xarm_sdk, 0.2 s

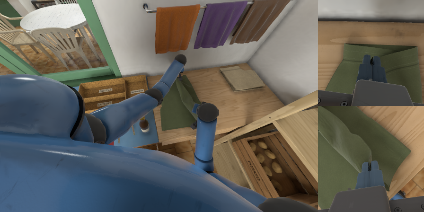R 467 -87 959, 53 -2 -85, -3 -100 0, 3. L 779 158 889, 41 17 -90, 39 -92 0, 5. Base. Head 22 60. Camera 93 25 1537, 46 19 -87, 37 -93 0
right.set_servo_cartesian([466.7, -86.8, 958.6, 179.8, -32.3, -1.8])
right.set_gripper_position(29)
left.set_servo_cartesian([778.9, 158.3, 888.8, -180.0, -26.2, 23.0])
left.set_gripper_position(42)
base.move(0.0, 0.0, 0.0)
head.move(21.9, 59.9)

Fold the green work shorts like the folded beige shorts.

right.set_servo_cartesian([458.4, -71.4, 956.3, 180.4, -32.1, 2.4])
right.set_gripper_position(19)
left.set_servo_cartesian([780.0, 161.9, 887.5, -180.0, -25.7, 23.0])
left.set_gripper_position(19)
head.move(21.9, 59.8)
